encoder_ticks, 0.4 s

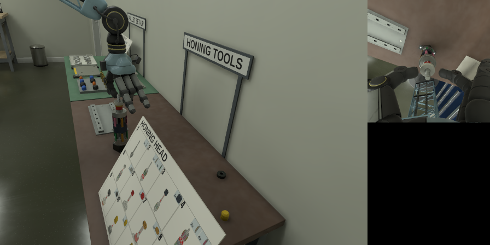R joints -26 31 -61 106 30 60 59, 626 -213 226, 0 -2 -100, -27 -96 2, 45, tips 0 -35 158, 30 122 159, 0 33 160, -30 118 163. Torso joints 437. Camera 15 -759 580, 80 36 -48, 45 -89 9
1755,2402,1356,3258,2390,2736,2717,45,0,-35,158,30,122,159,0,33,160,-30,118,163,437

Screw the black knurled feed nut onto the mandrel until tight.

1718,2455,1278,3250,2455,2771,2645,45,0,-36,158,30,124,157,0,32,160,-30,125,157,437
